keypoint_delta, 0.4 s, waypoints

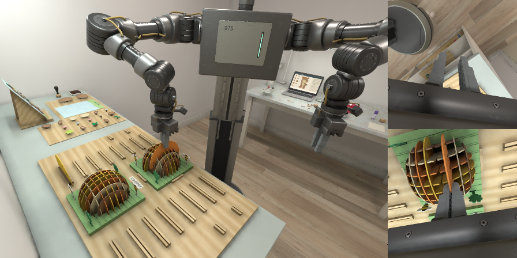R -93 464 666, 1 100 0, 73 -1 -69, 1. L 441 371 560, 0 100 0, -12 0 -99, 22. Base. Camera 613, 3 50 87, 100 -5 0

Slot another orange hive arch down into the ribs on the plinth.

R500500500495501505505501495 L500500499500500502500500502 B500500501
